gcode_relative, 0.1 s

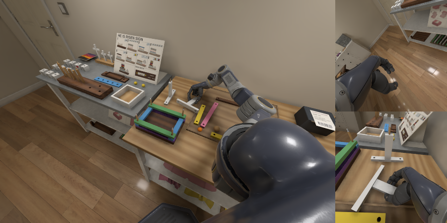R 505 -517 20, -17 44 -88, 97 22 -7, 28, tips 15 23 125, 24 66 126, 7 65 126, -10 40 66, -21 39 60. L 385 410 144, 0 0 -100, -99 -17 0, 32, tips 15 -23 124, 23 -70 125, 7 -70 125, -10 -40 66, -22 -39 59. Base. Head -34 46. Camera 99 -46 545, 57 -39 -72, -56 -83 0

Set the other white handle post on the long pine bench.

T1 G91 G1 X0.0 Y0.0 Z0.0 A0.0 B0.0 C0.0 S10.2
T1 M100 (thumb) 1.0 9.4 -4.1
T1 M100 (index) -1.2 -2.8 -2.2
T1 M100 (middle) 0.0 -3.6 -2.1
T1 M100 (ring) 0.0 -1.0 -1.0
T1 M100 (little) 1.0 -1.0 -1.0
T2 G91 G1 X0.0 Y0.0 Z0.0 A0.0 B0.0 C0.0 S32.2
